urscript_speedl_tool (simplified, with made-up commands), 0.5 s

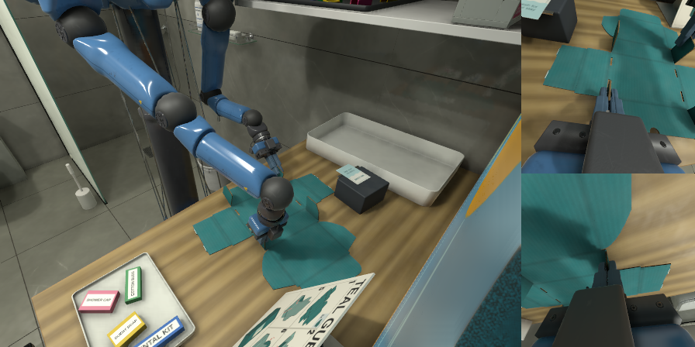R 4 622 493, -14 97 22, -84 0 -54, 6. L 63 609 788, 43 61 -67, -84 1 -53, 7. Base. Camera 668, 0 62 79, 100 0 0

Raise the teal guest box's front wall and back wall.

right: speedl(in_tool([-0.014, 0.001, -0.010, 0.00, 0.27, 0.00]), a=5)
right: rq_move(244)
left: speedl(in_tool([0.018, -0.002, 0.011, -0.01, -0.34, -0.01]), a=5)
left: rq_move(241)
set_base([0.000, 0.000, 0.000])
